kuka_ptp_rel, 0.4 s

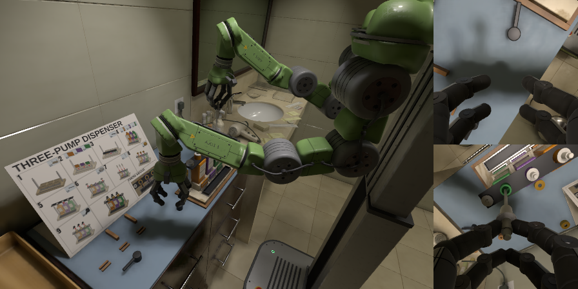R joints -33 19 85 19 96 164 74, 523 50 339, 15 -9 -99, 50 87 0, 6, tips 18 -9 146, 18 12 146, -18 5 146, -18 -5 146. L joints 25 -9 70 48 54 -140 55, 480 386 132, 1 0 -100, -90 -44 -1, 33, tips 19 24 146, 18 -24 147, -18 -25 146, -18 24 146. Torso joints 769. Base. Camera 150 773 650, 37 -77 -52, -87 -48 8

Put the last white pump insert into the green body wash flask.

R: PTP_REL {A1 0.08, A2 -1.59, A3 -1.03, A4 2.79, A5 0.88, A6 -0.57, A7 0.68}
R: GRIP(0.0)
L: PTP_REL {A1 0.05, A2 -0.01, A3 -0.01, A4 0.02, A5 0.01, A6 0.01, A7 -0.05}
L: GRIP(32.6)
